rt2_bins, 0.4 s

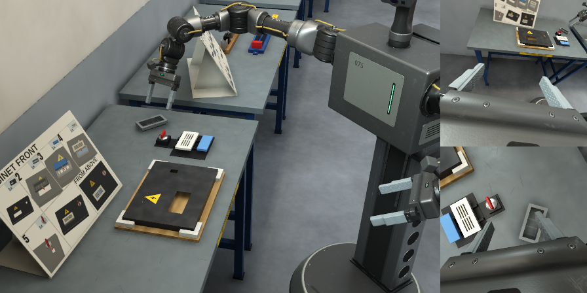R 551 -629 118, 44 21 -87, 49 -87 4, 82. L 500 386 318, 50 -70 -51, -82 -57 -2, 110. Base. Camera 1262 941 1050, -44 -71 -55, -85 53 -1

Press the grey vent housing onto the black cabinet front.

0 131 104 108 132 133 56 65 128 128 128 128 128 128 0 128 128 128
